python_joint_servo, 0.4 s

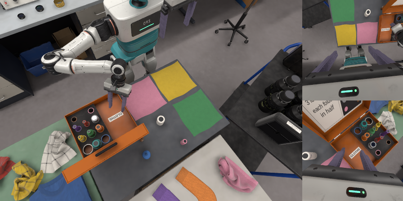R joints 114 70 -103 124 -103 101 103, 426 -391 1026, 26 -36 -90, -80 -60 1, 62. L joints 151 -5 -113 45 -27 115 -128, 373 -9 1338, 0 0 -100, 0 -100 0, 128. Torso joints 363. Base. Camera 758 -439 1849, -29 26 -92, 58 81 5
right.servo_j([1.988, 1.221, -1.790, 2.159, -1.801, 1.768, 1.800])
right.gripper.move(0.062)
left.servo_j([2.642, -0.093, -1.977, 0.791, -0.469, 2.010, -2.228])
left.gripper.move(0.128)
torso.move(0.363)
base.move(0.000, 0.000, 0.000)

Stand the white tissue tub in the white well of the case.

right.servo_j([1.955, 0.987, -1.791, 2.044, -1.749, 1.653, 1.754])
right.gripper.move(0.066)
left.servo_j([2.642, -0.094, -1.977, 0.789, -0.468, 2.011, -2.228])
